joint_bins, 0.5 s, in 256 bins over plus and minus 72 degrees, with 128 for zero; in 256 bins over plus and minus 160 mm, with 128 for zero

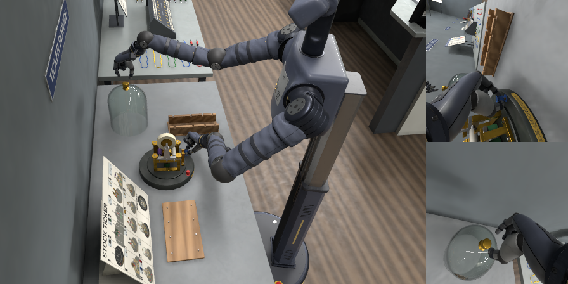R joints 57 12 -10 46 10 -65 9, 766 -311 295, 1 -1 -100, 99 -17 1, 23, tips 14 20 124, 15 73 126, 7 44 74, -10 40 66, -21 39 60. L joints 42 7 -103 76 -12 -40 29, 449 -116 50, 59 10 -80, -18 98 -1, 3, tips 15 -33 124, 16 -57 126, 7 -45 62, -10 -43 56, -22 -42 51. Torso joints 920. Base. Camera 346 1100 1311, -1 -72 -70, -99 -7 8

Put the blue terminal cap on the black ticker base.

128 128 128 128 128 128 128 62 128 128 128 128 128 128 128 128 128 128 128 128 128 128 128 127 127 128 126 127 130 129 0 128 128 128 128 127 128 128 128 128 128 128 128 128 128 128 128 128 128 128
